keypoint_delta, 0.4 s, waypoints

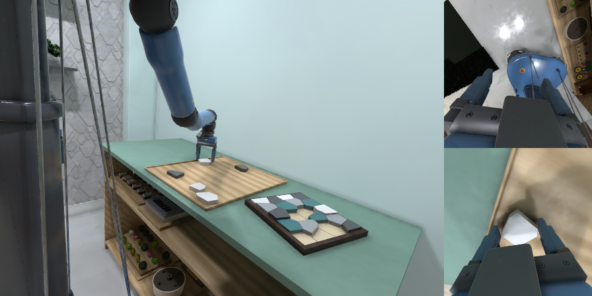R -52 339 1172, 0 100 0, 98 0 -22, 73. L -645 315 847, 0 100 0, 100 0 6, 94. Base. Camera 1133, 2 23 97, 99 -11 0

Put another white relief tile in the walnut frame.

R510468485510500502490500497 L500500500 B500500500
